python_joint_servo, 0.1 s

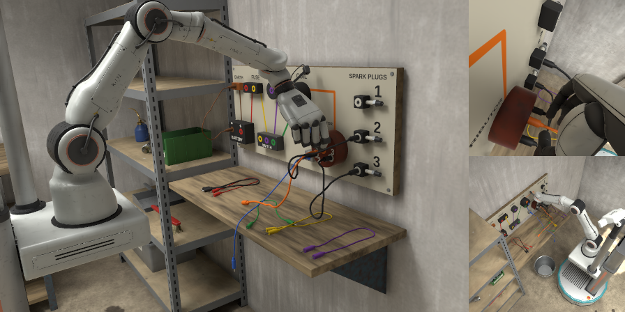R joints -2 32 82 -53 72 97, 751 -69 979, 24 15 -96, -8 -98 -17, 14, tips 24 42 154, 25 91 157, 9 63 100, -14 58 87, -31 55 79. Torso joints 512. Base. Camera -118 -1049 1315, 49 83 -26, 85 -52 -7
arm.servo_j([-0.036, 0.558, 1.433, -0.922, 1.261, 1.690])
arm.gripper.move(0.014)
arm.move_thumb(0.024, 0.042, 0.154)
arm.move_index(0.025, 0.091, 0.157)
arm.move_middle(0.009, 0.063, 0.100)
arm.move_ring(-0.014, 0.058, 0.087)
arm.move_little(-0.031, 0.055, 0.079)
torso.move(0.512)
base.move(0.000, 0.000, 0.000)

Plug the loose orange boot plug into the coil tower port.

arm.servo_j([-0.046, 0.469, 1.538, -0.883, 1.179, 1.620])
arm.gripper.move(0.013)
arm.move_thumb(0.024, 0.043, 0.154)
arm.move_index(0.024, 0.090, 0.157)
arm.move_middle(0.009, 0.063, 0.103)
arm.move_ring(-0.014, 0.057, 0.094)
arm.move_little(-0.030, 0.055, 0.084)
